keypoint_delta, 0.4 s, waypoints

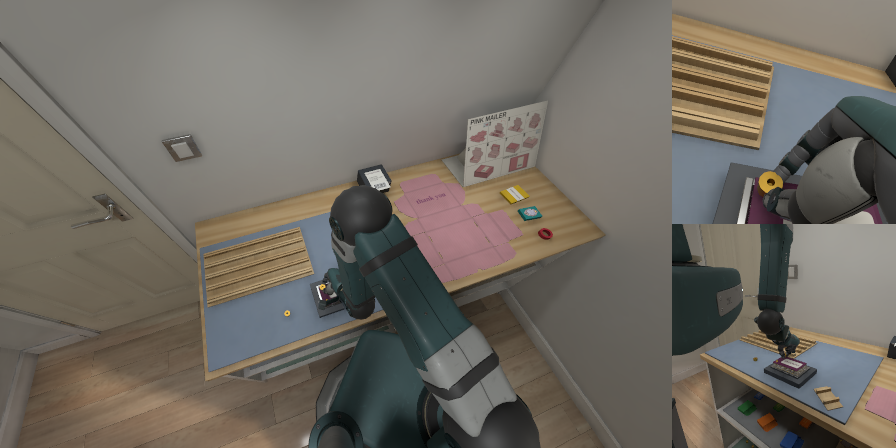R -40 886 309, -42 91 -1, -3 0 100, 0, tips 13 40 123, 16 59 124, 7 45 63. Base. Head 26 57. Camera 955, 0 84 54, 100 0 0

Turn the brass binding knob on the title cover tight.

R503502499495497501496498501t504510497i502487496m500499500 B500500500 E499500
